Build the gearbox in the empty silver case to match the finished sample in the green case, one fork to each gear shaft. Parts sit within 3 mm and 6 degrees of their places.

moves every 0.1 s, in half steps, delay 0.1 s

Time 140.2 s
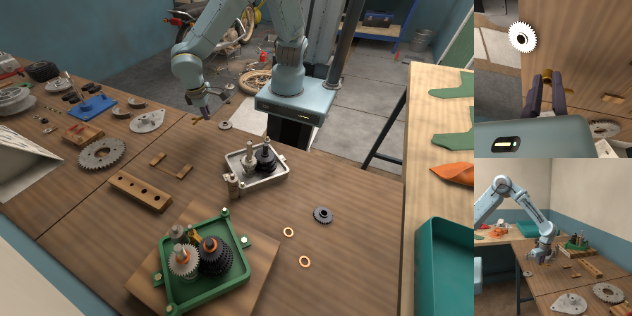C546 R470616408515599505494506400016e522514429

R521484479498464502500
R521484481498464502500
R521484481498464502500
R521484481498464502500
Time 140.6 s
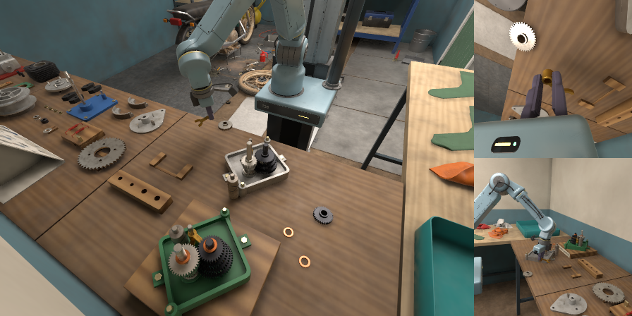C546 R475613403512599508522505403016e525512431

R521484479498464502500
R521484479498464502500
R521482479498464502500
R523484479498464502500
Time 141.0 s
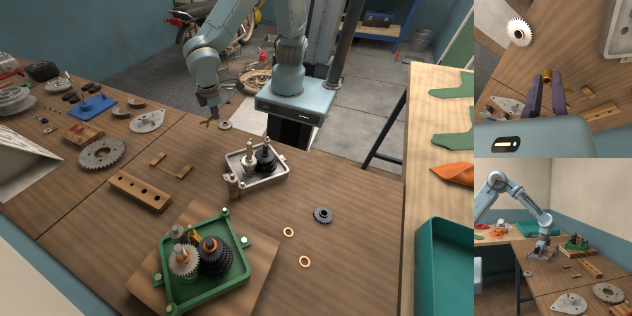C546 R480609399508599509548504413016e529509433

R521484479498464502500
R521484479498464502500
R521484481498464500500
R523484479496464500500
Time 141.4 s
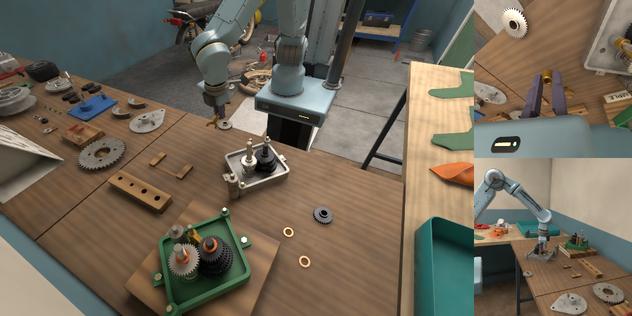C546 R484605394504600509570504429016e532507435

R521484479496464500500
R521484479498464500500
R521484479498464500500
R523484479496464500500
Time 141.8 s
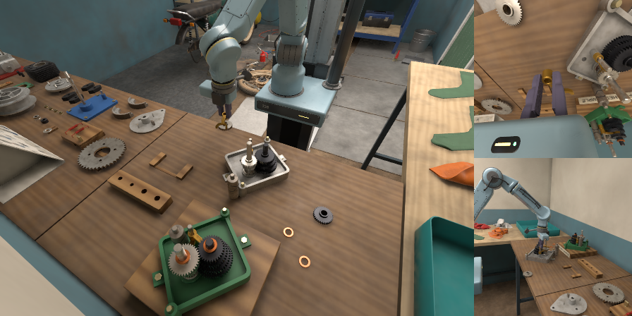C546 R489602389501600508588503452016e533506437

R523482479496462500500
R521482479498464500500
R521484479498464500500
R523486479496464500500
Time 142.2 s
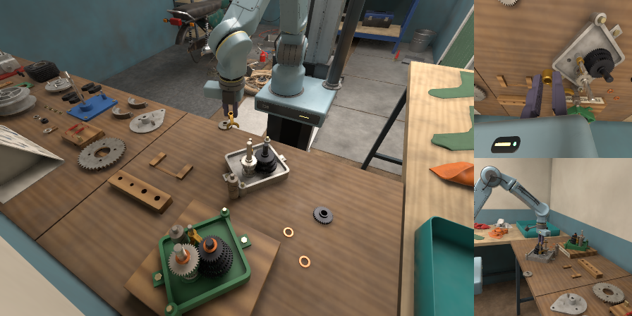C546 R494598385499600506598502478016e535504439

R523486479496464498500
R521486479498464498500
R521488479498464498500
R523492479496464498500
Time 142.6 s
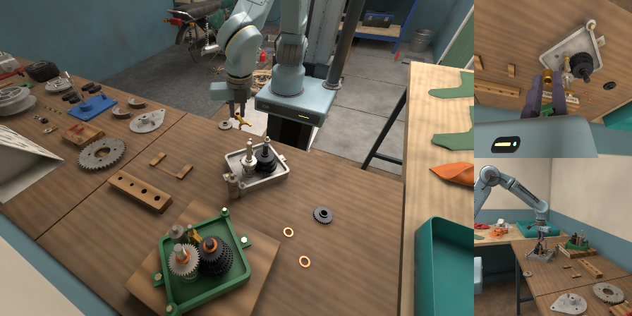C546 R499595380499600503600501506016e536503440

R523500479496464498500
R521508479498464498500e506504488
R521526479498464500500e501510480
R521544479498468500500
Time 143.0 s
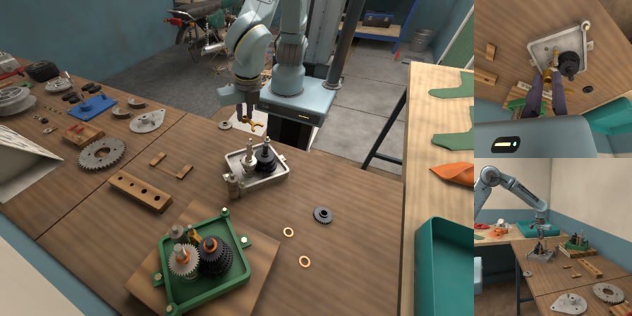C546 R504595376500600501594500533016e536504439

R514552488498478498500
R508548494498490498500
R504528500
R502508500500500500500
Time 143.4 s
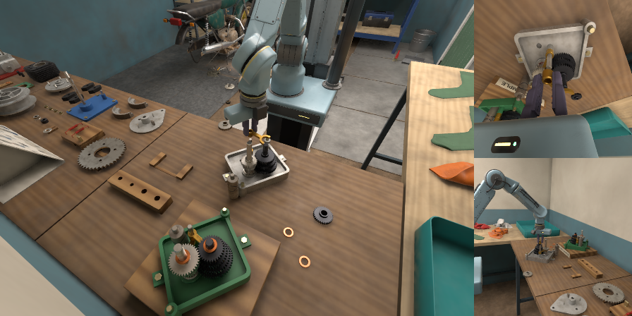C546 R507605372500600500587500550016e534507434

hold
hold
R498500500492502496500
R498500498486504492500
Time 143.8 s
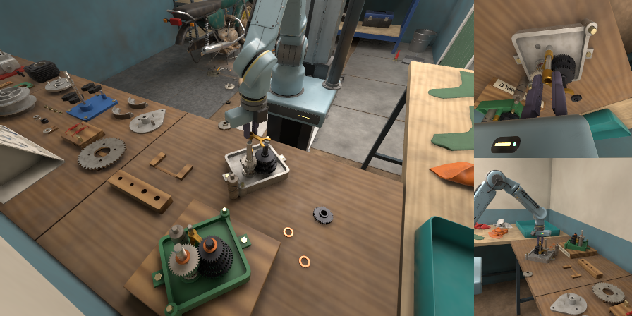C546 R508606372500600500587500550016e534508433

R498502500490504494500
R500506500
R500508500
R500510500
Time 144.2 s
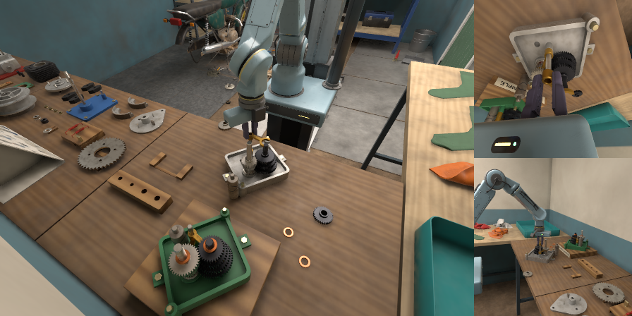C546 R507607372504600493588500548016e532507435

R500510500
R500508500
R500504500
R500502500
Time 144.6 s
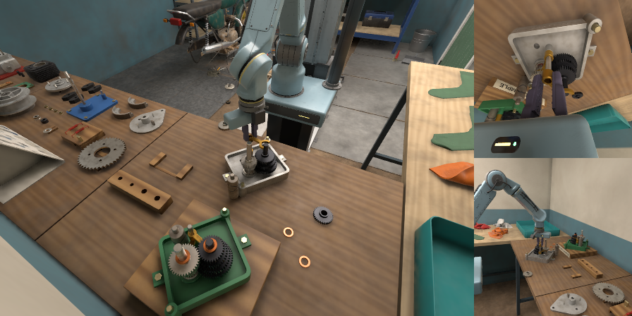C546 R507609372504600493588500548016e532508434

hold
hold
R500530500
R500558500
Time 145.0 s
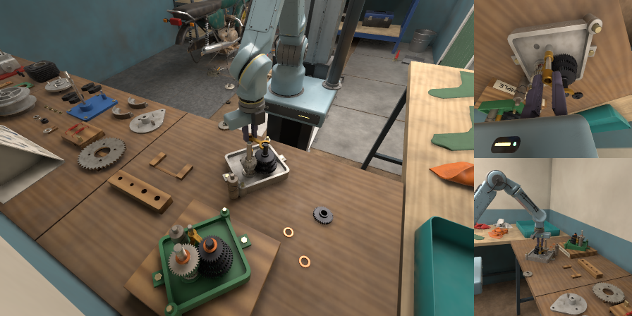C546 R507610372503600493588500548016e532508434

R500550500
R500520502
R500504502
hold
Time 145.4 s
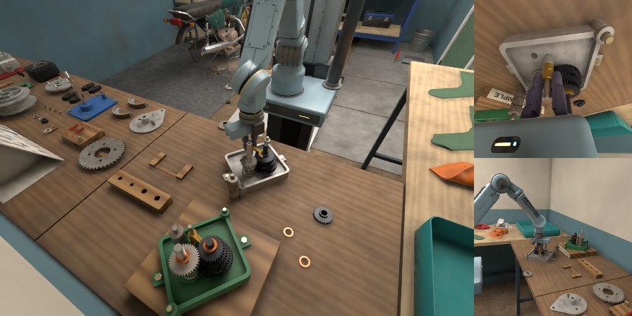C546 R507619373503600493588500548016e529511430

hold
R502500500500500500510
R502500500500500500507
hold
hold
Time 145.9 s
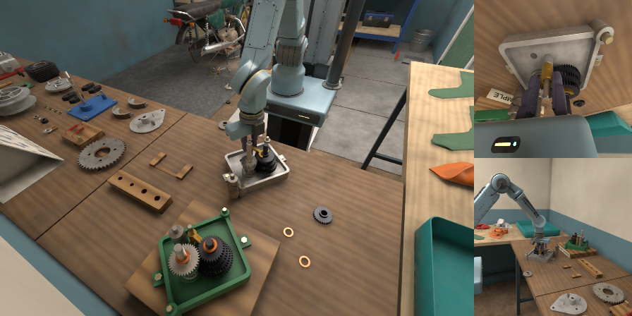C546 R508619372503600493588500548023e530511430

hold
hold
R500472500500500500511
R500442498
R498416490
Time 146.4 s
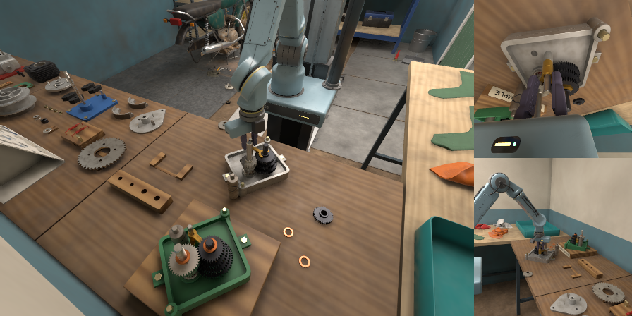C546 R507614372504600493588500548023e530510431

R491410476502502502500
R482418451504506502500
R476440429504508502500
R469478409506510502500
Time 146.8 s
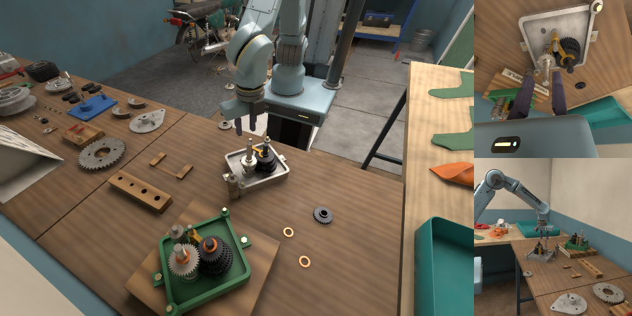C546 R506598367502600494589501546031e533507435

R467510403506512502500
R469542407506512502500
R473558421506510502500
R484562446
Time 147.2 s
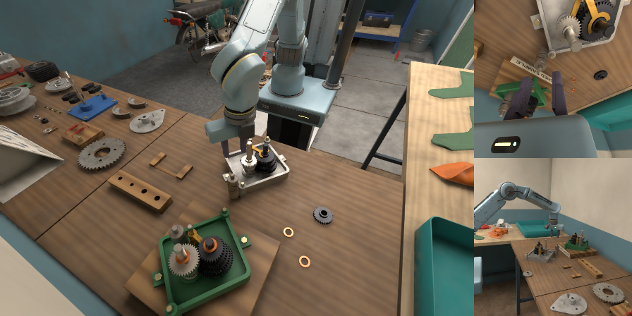C546 R498600345500600499593500537034e529521419

R491554474
R496530494
R498512498500502500500
hold
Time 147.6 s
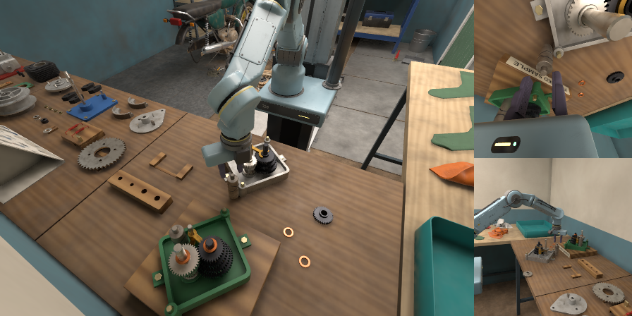C546 R496609340500600500593500536034e526531411

hold
R500516502
R502534502
R502542500
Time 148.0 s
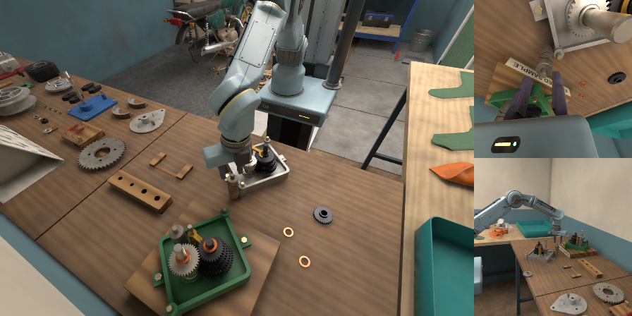C546 R496611340500600500594500535034e526532410

R500538500
R500526500
R500514500
hold
